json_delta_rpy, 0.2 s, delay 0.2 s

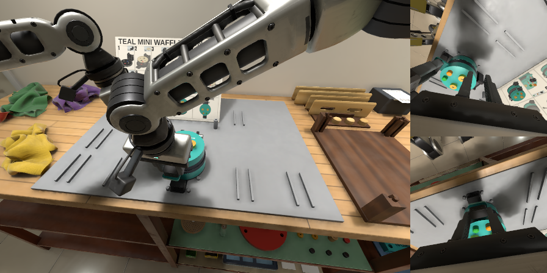R 355 86 96, 26 -3 -97, 16 99 1, 37. L 459 171 153, 9 -24 -97, 94 33 1, 26. Base. Head 1 42. Camera 123 2 406, 74 1 -67, 2 -100 0

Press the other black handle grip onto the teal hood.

{"right": {"position": {"x": 0.1, "y": -1.1, "z": 0.0}, "rotation": {"roll": 0.0, "pitch": 0.0, "yaw": 0.4}, "grip": 0.00}}
